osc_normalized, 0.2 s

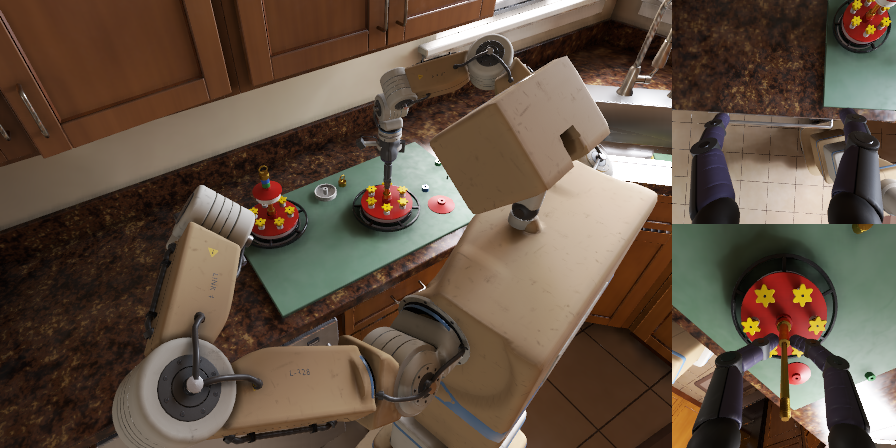R 464 -246 128, 0 -1 -100, 60 -80 1, 11, tips 0 -14 147, 0 14 147. L 407 351 294, 46 -8 -88, -17 -98 0, 126, tips 0 75 146, 0 -74 147. Base. Camera -127 521 917, 52 -49 -70, -72 -70 -4

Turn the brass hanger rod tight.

[0.002, 0.002, 0.001, 0.012, -0.002, -0.050, 1.00, 0.000, 0.000, 0.000, 0.000, -0.011, 0.000, 0.000, 0.000, 0.000, 0.000, 0.000, 0.000, -1.00, 0.000, 0.000, 0.000, 0.000, 0.000, 0.000, 0.000, 0.000, 0.000]
